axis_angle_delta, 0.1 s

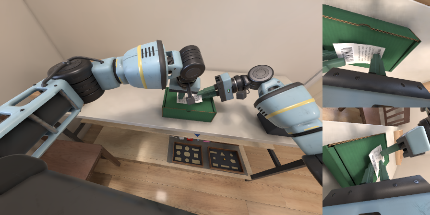R 621 -76 100, -8 86 -50, -5 50 86, 16. L 608 12 86, 35 4 -94, -9 100 1, 0. Base. Camera 220 18 428, 65 15 -74, 22 -98 0

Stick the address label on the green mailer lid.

right position: 0.1 -1.4 0.2
left position: 0.0 0.0 -0.4; rotation: -0.16 0.95 -0.28 0.2; gripper: 0.0
base: 0.0 0.0 0.0
